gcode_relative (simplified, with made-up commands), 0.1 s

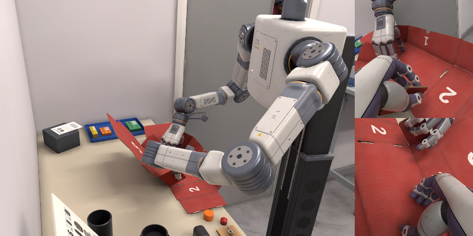R 370 -171 17, 0 0 -100, 60 80 0, 49, tips 15 15 124, 21 80 125, 4 77 125, -12 79 122, -28 80 109. L 387 22 57, -35 -8 -93, 19 97 -15, 0, tips 16 -40 125, 23 -53 120, 4 -51 123, -13 -107 122, -28 -104 102. Base. Camera 581 951 710, -17 -90 -41, -98 17 4

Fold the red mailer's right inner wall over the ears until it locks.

T1 G91 G1 X0.0 Y0.0 Z0.0 A0.0 B0.0 C0.0 S46.5
T1 M100 (thumb) 0.0 1.2 0.1
T1 M100 (index) 0.0 -0.9 0.0
T2 G91 G1 X-1.2 Y-2.0 Z-0.3 A3.3 B-1.6 C0.7 S0.0
